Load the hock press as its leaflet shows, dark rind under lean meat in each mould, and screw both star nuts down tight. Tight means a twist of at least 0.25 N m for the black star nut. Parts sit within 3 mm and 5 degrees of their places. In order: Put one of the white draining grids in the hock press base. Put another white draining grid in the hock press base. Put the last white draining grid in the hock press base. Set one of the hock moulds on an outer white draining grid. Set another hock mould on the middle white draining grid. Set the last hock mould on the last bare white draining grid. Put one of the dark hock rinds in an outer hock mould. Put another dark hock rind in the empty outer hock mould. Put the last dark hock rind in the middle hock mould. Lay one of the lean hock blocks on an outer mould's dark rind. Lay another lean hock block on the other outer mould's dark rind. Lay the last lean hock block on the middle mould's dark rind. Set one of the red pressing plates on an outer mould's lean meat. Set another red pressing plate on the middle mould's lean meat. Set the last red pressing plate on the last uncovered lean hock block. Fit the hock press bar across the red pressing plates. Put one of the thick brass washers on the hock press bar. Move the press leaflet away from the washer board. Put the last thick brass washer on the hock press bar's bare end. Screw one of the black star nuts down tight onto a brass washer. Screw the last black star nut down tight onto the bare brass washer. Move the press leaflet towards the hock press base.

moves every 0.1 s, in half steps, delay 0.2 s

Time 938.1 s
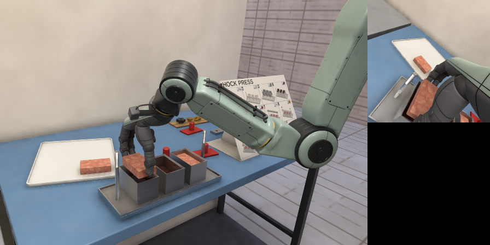C520 R476587412499600501438499578086t519501649i530606650m508606650r487552567e577563401

R500510500
R500510500
R500510500
R500506500
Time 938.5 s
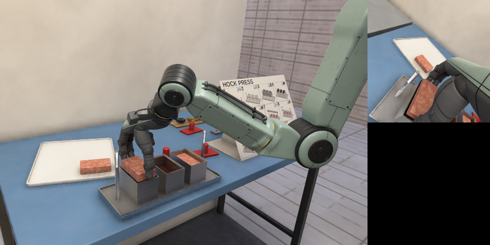C520 R475590412499600501437499578086t519501649i530606650m508606650r487552567e578563401

hold
hold
Rt500512501i500494501m500494500
R502500501t500504500i500498500m500498500
Rt500499500i500501500m500501500
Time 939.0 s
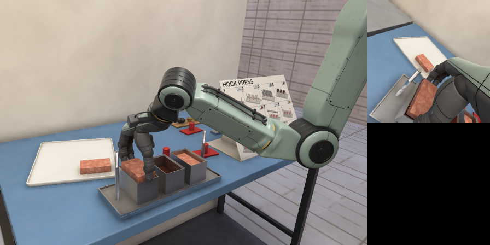C520 R475591412499600501437499578086t519501649i530606650m508606650r487552567e578563401

hold
Ri500501500m500501500
Rt500499500i500501500m500501500
Rt500496500i500507500m500507500r500498505
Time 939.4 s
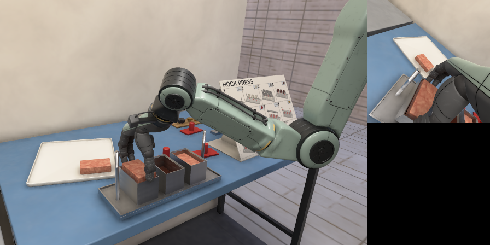C520 R476591412499600501437499578089t519500649i530607650m508608650r487552567e579563401

Rt500497500r500497508
Rr500497508
Rt500501500r500499506
R500496500t501502500r500500504
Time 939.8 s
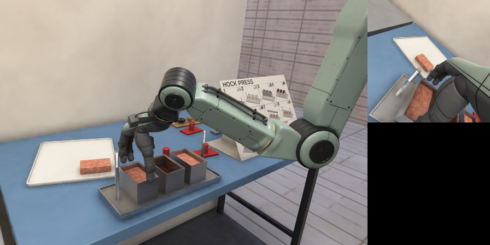C520 R476591412499600501437499578098t519496649i530614650m508614650r487549575e579563401

R500482500r500500503
R497468503502498501500
R484468513502486501500
R470474524500472500500
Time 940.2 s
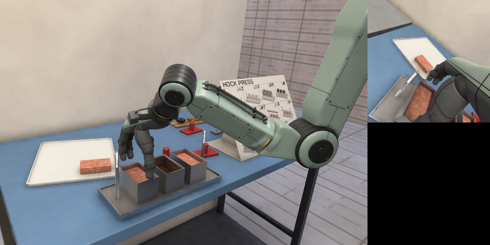C520 R475587412499600501436498577097t520498649i530614650m508614650r487548579e577563401

R457488536499460497500
R447498545500452500500
R442504550499446502500
R440506551499444502500
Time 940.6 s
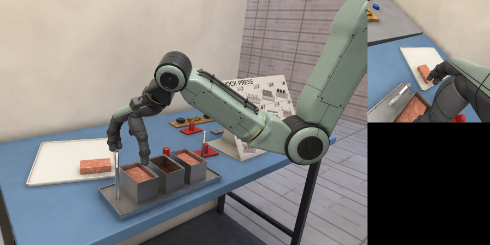C520 R466584419500600501417499556097t520498649i530614650m508614650r487548579e572562404

R438506550501444503500
R438510550501444503500
R437514552499442502500
R439518553499444502500
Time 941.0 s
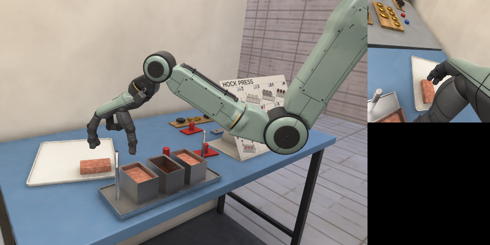C520 R452585430499600501401499515097t520498649i530614650m508614650r487548579e562558412

R446526547499450502500
R453532539499456502500
R467536527499470502500
R482536516499484502500
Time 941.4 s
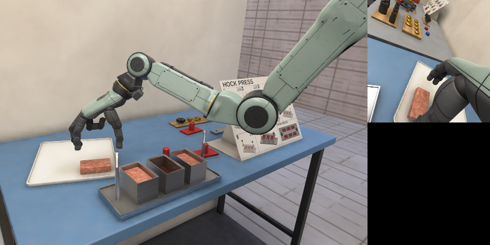C520 R440591441499600501403500476097t520498649i530614650m508614650r487548579e548549423

R494526504499492502500
hold
hold
hold
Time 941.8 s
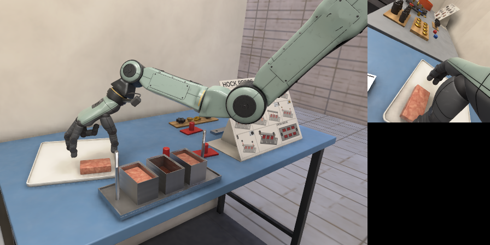C520 R438596443499600500405499468097t520498649i530614650m508614650r487548579e545547425

R500518500t500498500i500501500m500501500
R500536500t500496500i500504500m500504500
R502542501
R500536500
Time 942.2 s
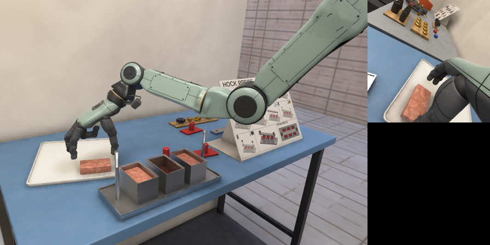C520 R438600443499600500405499468100t520496649i530616650m508616650r487548579e545547425

R500528500
R500520500
R500510500
hold
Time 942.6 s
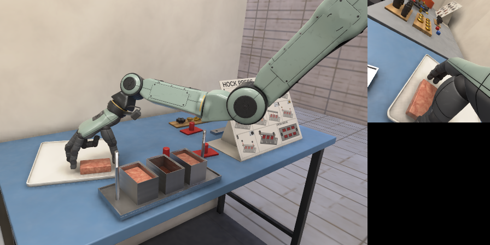C520 R438607443498600500405499468105t520494649i530618650m508618650r487548579e545547425

hold
Rt500504500i500496500m500496500
Rt500505500i500495500m500495500
Rt500505500i500495500m500495500
Rt500505500i500495500m500495500
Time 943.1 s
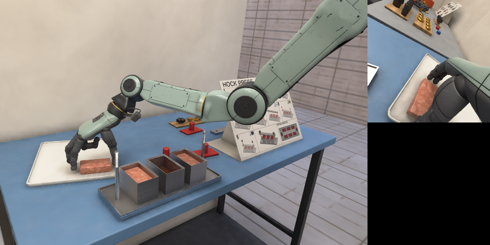C520 R438607443498600500405498468098t520498649i530615650m508615650r487548579e546547425

Rt500505500i500495500m500495500
Rt500501500i500495500m500495500
Rt500498500i500499500m500495500
Rt500504500i500498500m500499500
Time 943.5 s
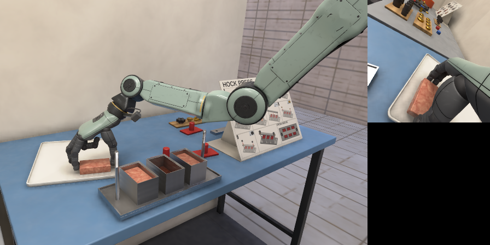C520 R438607443498600500405498468089t520502649i530609650m508610650r487548579e546547425

Rt500513501i500496501m500498500r500500497
Rt500519501i500493501m500495500r500500496
Ri500492501m500493500
Rr500500497
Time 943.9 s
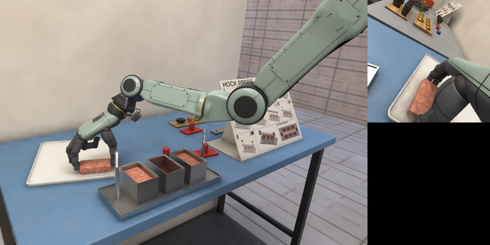C520 R438607443498600500405498468087t520504649i531609650m508609650r487549577e546547425

Rm500492499r500500497
R500496500r500500497
R500486500r500501497
R502470501t501515500r500501497
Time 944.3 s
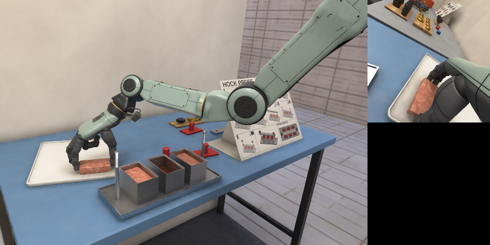C520 R438607443498600500405498468086t520504649i531609650m508609650r487549573e546547425

R507452499500504500500
R518436494498512499500i499492500m500493500r500501497
R532436490498520499500
R546446484500528500500
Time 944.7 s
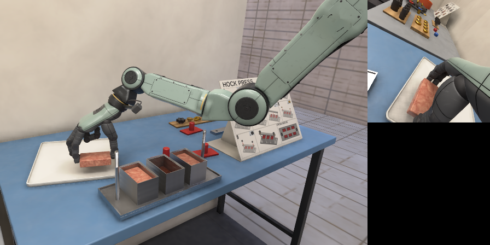C520 R439597442498600500404498472086t520504649i531609650m508609650r487550570e548549424

R555454482501534498500r500502499
R565460479501542498500
R575468477499548497500
R583476472499554497500
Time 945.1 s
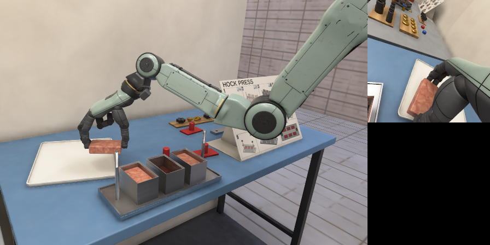C520 R451586438498600500400498498086t520504649i530608650m508609650r487552568e560557417

R590478470501558498500
R592480471501558498500
R590482472501558498500
R585488473499556497500
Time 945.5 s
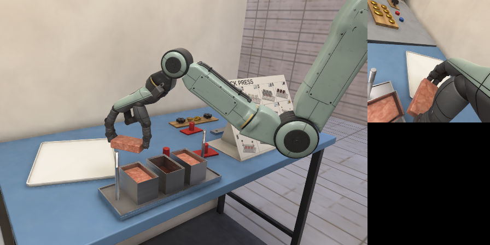C520 R471581432498600501408498540086t520504649i530608650m508609650r487552568e577563408

R577494476499550497500
R567506480501542498500
R553522483502534496500
R536532487500522496500
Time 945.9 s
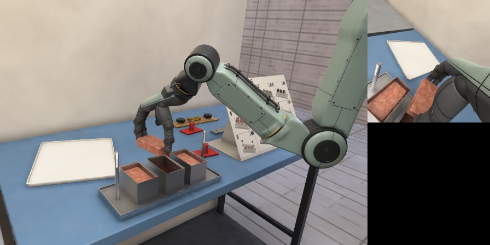C520 R488580427498600501430498572086t520504649i530608650m508609650r487552568e589565404

R516534494499510497500
R505526498
hold
R500502500
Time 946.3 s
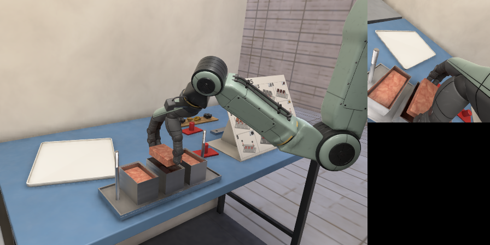C520 R493586425499600501438499579086t520504649i530608650m508609650r487552568e594565404

hold
hold
R500504500
R500510500
R501512498
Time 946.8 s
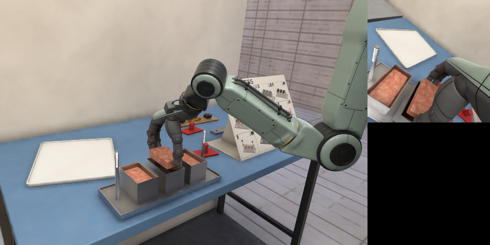C520 R493587425499600501438499579086t520504649i530608650m508609650r487552568e594565404

R501512498
R500510500
R500510500
R500506500
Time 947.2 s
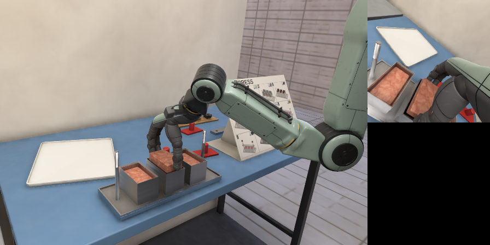C520 R493590425499600501438499579086t520504649i530608650m508609650r487552568e595565404

hold
hold
Rt501508500i500496500m500496500
R500500500t500499500i500499500m500499500
Ri500501500m500501500
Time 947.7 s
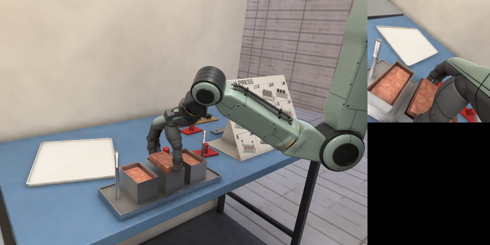C520 R493591425499600501438499579086t520503649i530609650m508609650r487552568e596565404

hold
Rt500501500i500502500m500502500
Rt500499500m500502500
Rt500497500i500503500m500503500
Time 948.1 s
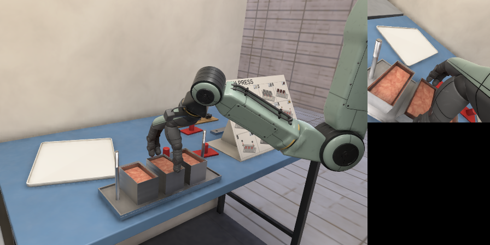C520 R493591425499600501438499579089t520502649i530610650m508610650r487552568e596565404

hold
Ri500503500m500503500r500498504
Rm500502500r500499506
R500492500r500499506
R500476500r500499506
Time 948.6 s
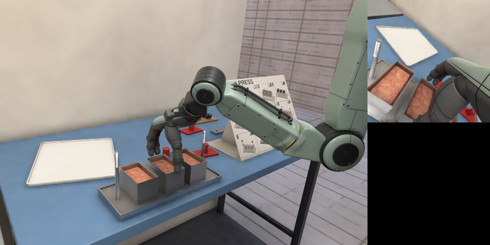C520 R493591425499600501438499579096t520499649i531614650m508614650r487551571e596565404

R500466500t500499500r500498505
R500464500r500498505
R500472500
hold
